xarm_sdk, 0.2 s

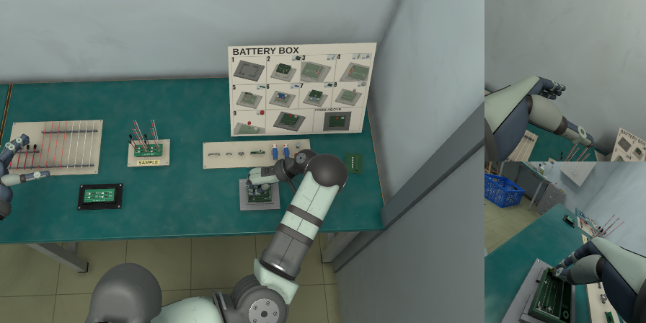R 398 -325 47, -13 35 -93, 44 86 26, 0, tips 13 34 105, 14 43 106, 6 37 56, -8 35 50. L 525 147 388, 29 -95 -9, -95 -28 -13, 81, tips 13 10 103, 18 -89 104, 3 -89 105, -11 -90 102. Base. Camera -4 -146 1279, 38 -14 -92, -33 -94 0
right.set_servo_cartesian([397.8, -325.1, 47.3, 164.4, -15.1, 157.0])
right.set_gripper_position(0)
right.move_thumb(12.8, 33.9, 105.0)
right.move_index(14.3, 43.3, 105.5)
right.move_middle(5.5, 37.3, 55.9)
right.move_ring(-8.3, 35.0, 49.6)
left.set_servo_cartesian([525.3, 147.1, 387.8, -124.6, -80.6, -128.6])
left.set_gripper_position(850)
left.move_thumb(12.6, 10.3, 103.3)
left.move_index(17.8, -89.0, 104.3)
left.move_middle(3.3, -89.5, 105.3)
left.move_ring(-10.6, -90.1, 102.1)
base.move(0.0, 0.0, 0.0)

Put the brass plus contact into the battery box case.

right.set_servo_cartesian([397.5, -322.8, 44.6, 163.9, -15.3, 156.7])
right.set_gripper_position(1)
right.move_thumb(14.4, 41.1, 102.8)
right.move_index(15.2, 39.2, 104.1)
right.move_middle(5.5, 36.8, 56.5)
right.move_ring(-8.3, 35.0, 49.5)
left.set_servo_cartesian([525.3, 147.4, 387.8, -124.0, -80.6, -129.1])
base.move(0.1, -0.1, 0.0)
